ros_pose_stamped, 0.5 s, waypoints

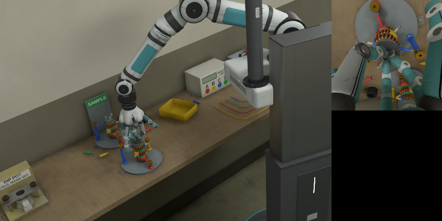R 229 607 135, 0 -1 -100, 80 60 0, 13, tips 0 -15 147, 89 -29 145, 8 11 146, -9 12 146, -99 -32 141. Base. Camera -1180 730 1078, 84 -16 -51, -27 -95 -14
pose: {position: {x: 0.2289, y: 0.6071, z: 0.1349}, orientation: {x: 0.448, y: 0.894, z: -0.003, w: 0.002}}
gripper: {position: 0.0134}
thumb: {thumb_x: 0.0000, thumb_y: -0.0154, thumb_z: 0.1470}
index: {index_x: 0.0888, index_y: -0.0287, index_z: 0.1452}
middle: {middle_x: 0.0084, middle_y: 0.0108, middle_z: 0.1460}
ring: {ring_x: -0.0093, ring_y: 0.0118, ring_z: 0.1465}
little: {little_x: -0.0992, little_y: -0.0322, little_z: 0.1405}
base: {forward: 0.0000, left: 0.0000, turn_left: 0.000}

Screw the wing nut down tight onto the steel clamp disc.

pose: {position: {x: 0.2273, y: 0.6361, z: 0.1412}, orientation: {x: 0.298, y: 0.955, z: -0.001, w: 0.000}}
gripper: {position: 0.0249}
thumb: {thumb_x: 0.0000, thumb_y: -0.0220, thumb_z: 0.1456}
index: {index_x: 0.0943, index_y: -0.0308, index_z: 0.1422}
middle: {middle_x: 0.0137, middle_y: 0.0172, middle_z: 0.1459}
ring: {ring_x: -0.0129, ring_y: 0.0180, ring_z: 0.1462}
little: {little_x: -0.1023, little_y: -0.0332, little_z: 0.1380}
base: {forward: 0.0000, left: -0.0001, turn_left: 0.000}
